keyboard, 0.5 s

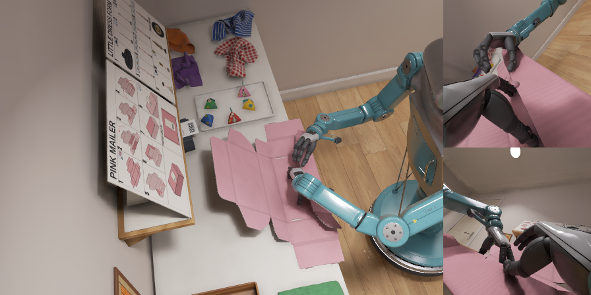R 128 1358 900, -43 34 -84, -35 -92 -20, 39, tips 20 25 123, 21 79 125, 4 79 126. L 103 1419 820, -14 99 0, 13 2 -99, 96, tips 13 11 123, 20 -102 125, 3 -101 125. Base. Camera 2213, -10 80 59, 99 12 0

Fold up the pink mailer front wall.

R> d2 r2 z37 thumb -4 -7 -3 L> x2
